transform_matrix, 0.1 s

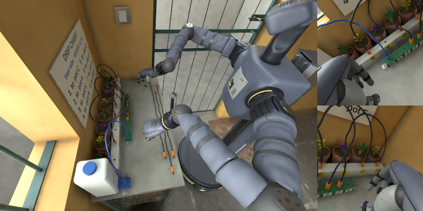R 608 -72 170, 25 11 -96, 90 -39 19, 9, tips 15 30 124, 15 64 125, 6 43 74, -10 40 66, -22 39 59. L 487 248 172, -2 -16 -99, -98 -19 5, 8, tips 15 -30 125, 15 -63 125, 6 -44 74, -9 -41 66, -21 -39 60. Base. Camera 445 585 751, 5 -66 -75, -99 -14 6
right matrix: 0.351 0.902 0.252 0.608 0.916 -0.387 0.108 -0.072 0.195 0.193 -0.962 0.170; gripper: 0.009; thumb: 0.015 0.030 0.124; index: 0.015 0.064 0.125; middle: 0.006 0.043 0.074; ring: -0.010 0.040 0.066; little: -0.022 0.039 0.059
left matrix: 0.193 -0.981 -0.018 0.487 -0.970 -0.188 -0.156 0.248 0.149 0.048 -0.988 0.172; gripper: 0.008; thumb: 0.015 -0.030 0.125; index: 0.015 -0.063 0.125; middle: 0.006 -0.044 0.074; ring: -0.009 -0.041 0.066; little: -0.021 -0.039 0.060
base: 0.000 0.000 0.000

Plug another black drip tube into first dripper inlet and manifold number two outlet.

right matrix: 0.290 0.931 0.220 0.603 0.955 -0.295 -0.008 -0.108 0.058 0.212 -0.975 0.168; little: -0.021 0.039 0.059
left matrix: 0.204 -0.978 -0.051 0.470 -0.979 -0.203 -0.031 0.253 0.020 0.056 -0.998 0.158; middle: 0.006 -0.043 0.074; little: -0.021 -0.039 0.059
